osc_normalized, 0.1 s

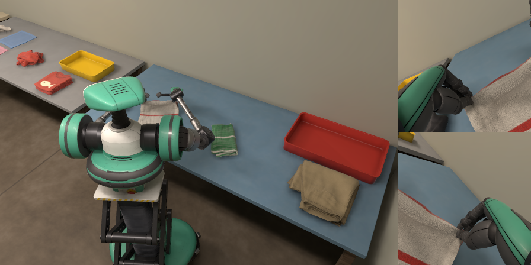R 685 -108 90, 30 12 -95, 95 10 31, 0, tips 16 38 124, 22 52 126, 5 52 125, -13 47 122, -28 49 109. L 679 79 90, 32 -10 -94, -95 4 -32, 0, tips 16 -40 125, 22 -51 126, 3 -54 126, -12 -47 122, -28 -49 109. Base. Camera -891 -403 1296, 73 7 -68, 6 -100 -3

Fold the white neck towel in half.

[0.055, 0.001, -0.049, -0.004, 0.025, 0.001, 1.00, 0.000, 0.000, 0.000, 0.000, 0.000, 0.000, 0.000, 0.000, 0.000, 0.000, 0.000, 0.000, 0.000, 0.000, 0.000, 0.056, 0.004, -0.047, 0.002, 0.020, -0.002, 1.00, 0.000, 0.000, 0.000, 0.000, 0.000, 0.000, 0.000, 0.000, 0.000, 0.000, 0.000, 0.000, 0.000, 0.000, 0.000, 0.000, 0.000, 0.000]
